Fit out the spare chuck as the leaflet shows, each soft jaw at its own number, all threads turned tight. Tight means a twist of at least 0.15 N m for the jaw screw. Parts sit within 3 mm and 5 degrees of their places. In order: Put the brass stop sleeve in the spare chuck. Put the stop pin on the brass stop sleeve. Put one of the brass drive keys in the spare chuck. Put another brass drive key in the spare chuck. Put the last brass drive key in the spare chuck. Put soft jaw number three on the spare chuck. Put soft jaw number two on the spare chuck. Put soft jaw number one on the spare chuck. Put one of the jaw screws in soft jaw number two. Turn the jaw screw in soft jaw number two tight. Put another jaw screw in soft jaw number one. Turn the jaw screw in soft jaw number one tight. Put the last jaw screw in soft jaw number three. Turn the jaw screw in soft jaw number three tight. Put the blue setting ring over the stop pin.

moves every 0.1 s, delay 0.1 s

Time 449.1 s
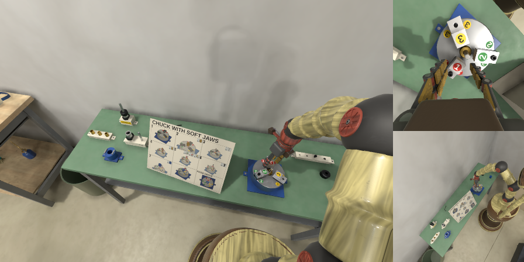C554 R592706349500600500412500452057e568556287

R484499533
R481499519
R488499499
R500498483
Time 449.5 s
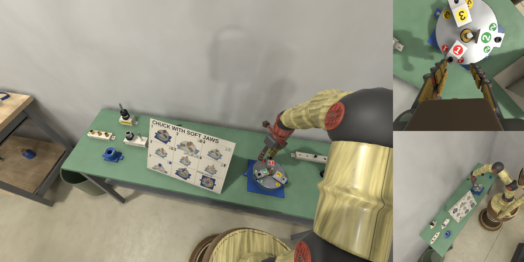C554 R586707357501600500412500452058e566558289

R510498475
R513498470
R512498474
R511500486
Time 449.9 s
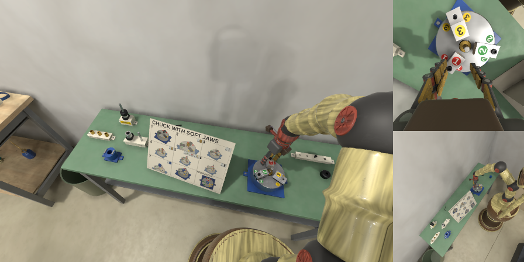C554 R590706349500600501412501452058e567555285

R506500503
R494499526
R483499533
R481500519
